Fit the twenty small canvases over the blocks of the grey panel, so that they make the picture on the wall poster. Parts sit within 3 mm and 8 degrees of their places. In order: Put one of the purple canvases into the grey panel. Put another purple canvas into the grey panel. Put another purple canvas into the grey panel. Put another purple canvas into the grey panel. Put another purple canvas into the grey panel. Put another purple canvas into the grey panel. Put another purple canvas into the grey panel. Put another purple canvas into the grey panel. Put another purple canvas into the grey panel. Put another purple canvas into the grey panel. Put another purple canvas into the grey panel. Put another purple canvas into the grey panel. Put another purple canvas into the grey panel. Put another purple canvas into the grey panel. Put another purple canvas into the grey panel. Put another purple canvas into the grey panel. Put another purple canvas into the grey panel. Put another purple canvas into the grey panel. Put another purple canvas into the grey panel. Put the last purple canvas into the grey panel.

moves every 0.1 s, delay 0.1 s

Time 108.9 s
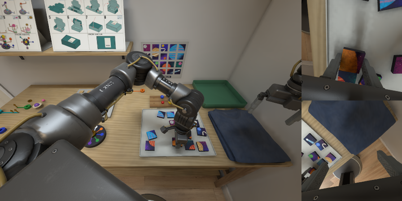C542 R615587321500600500588500453110e619505260 L533643324500600500511500599045e485549351 E529543

L455487536500514500500e448482516
L452489533499513500500
L451490531500513500500
L449492529500513501500
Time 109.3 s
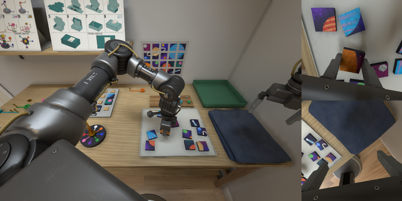C542 R615586321500600500588500453110e619505259 L517636337501600500529500596045e466541357 E529543

L448494528500513501500
L448495527500513500500
L448496526500513500500e445493497
L447496525500513500500
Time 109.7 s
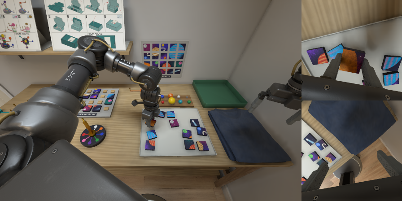C542 R615586321500600500588500453110e619505259 L497633348500600500545500589045e442539359 E529543

L447496524500513501500
L445497523501513501500
L446498523501514500500
L445498523500514500500
